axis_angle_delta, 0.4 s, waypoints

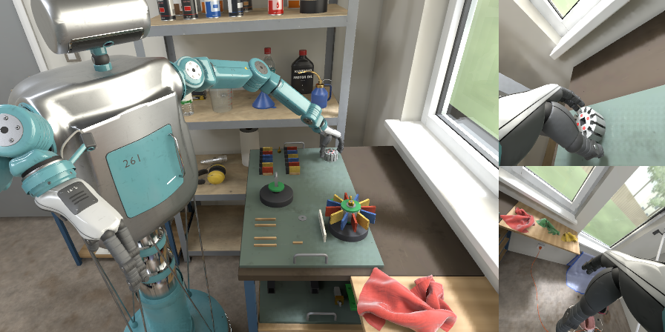R 390 -266 1178, 0 0 -100, 100 0 0, 96, tips 15 -12 123, 21 106 124, 4 106 125. L 315 765 845, 0 0 -100, -46 -89 0, 78, tips 15 0 125, 23 -93 126, 7 -93 125. Base. Camera 770 -412 1541, -52 68 -52, 81 58 -6

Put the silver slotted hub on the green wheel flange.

right position: 0.0 0.0 0.0
left position: 0.0 0.0 -0.6; rotation: 0.96 -0.26 0.04 0.1; gripper: 6.9; thumb: 0.0 -0.3 0.0; index: 0.0 0.5 0.0; middle: 0.0 0.7 0.0
base: 0.0 0.0 0.0
